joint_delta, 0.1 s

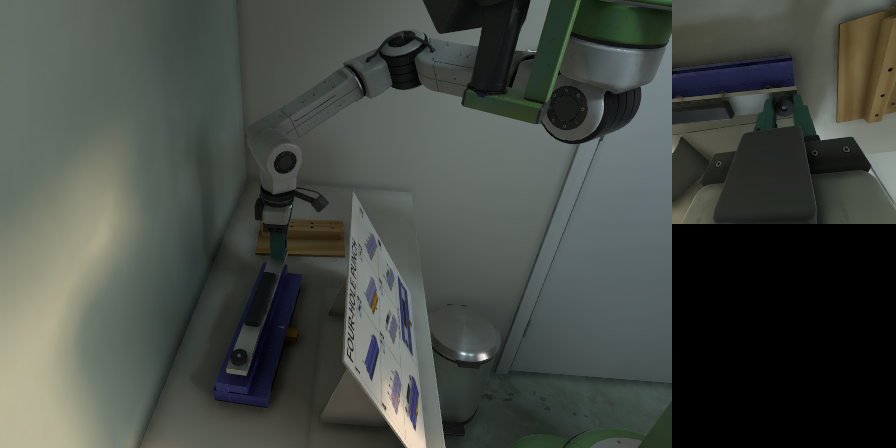R joints 24 87 -115 84 -90 65 -147, 807 154 111, 0 0 -100, 47 -88 0, 27. Torso joints 507. Base. Camera 303 832 769, 39 -72 -57, -86 -51 5

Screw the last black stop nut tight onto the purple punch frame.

R499500500498501500764473 B500500500
